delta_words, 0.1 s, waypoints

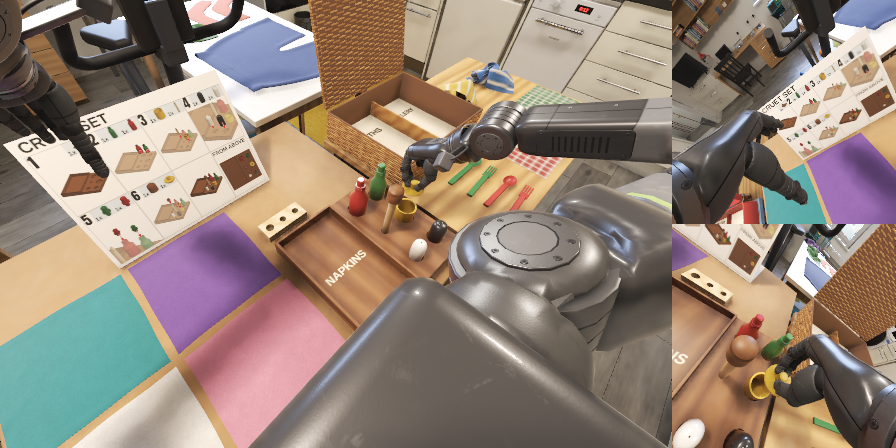R 192 471 470, 0 100 0, -62 0 79, 8, tips 15 35 123, 23 57 125, 6 59 125, -10 43 56, -22 42 51. L -339 267 322, 0 100 -1, 72 0 -70, 96, tips 15 12 123, 21 -106 124, 4 -106 125, -13 -107 122, -28 -104 102. Base. Head -46 52. Camera 612, 2 80 60, 100 -3 0

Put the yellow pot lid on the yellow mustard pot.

R down 40 near 2 tipaway 0 close 8t500510497i499497499m500493497r500500500l501499500 L right 0 tipaway 0 B500500500 E501500
